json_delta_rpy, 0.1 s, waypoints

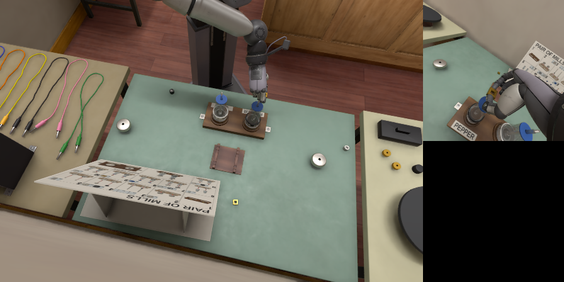R 517 -144 208, 22 27 -94, 78 -63 0, 7, tips 14 25 90, 15 51 92, 5 37 54, -8 31 50. Base. Camera 849 -522 897, -36 20 -91, 46 89 2

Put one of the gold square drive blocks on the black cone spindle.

{"arm": {"position": {"x": -3.4, "y": -11.0, "z": -3.4}, "rotation": {"roll": -0.5, "pitch": 0.1, "yaw": 0.7}, "grip": 0.00, "thumb": {"thumb_x": 0.1, "thumb_y": 3.1, "thumb_z": -1.3}, "index": {"index_x": 0.8, "index_y": -4.2, "index_z": -2.2}, "middle": {"middle_x": 0.0, "middle_y": -0.4, "middle_z": 0.2}, "ring": {"ring_x": 0.0, "ring_y": 0.8, "ring_z": -0.2}}, "base": {"forward": -0.8, "left": 0.1, "turn_left": 0.0}}
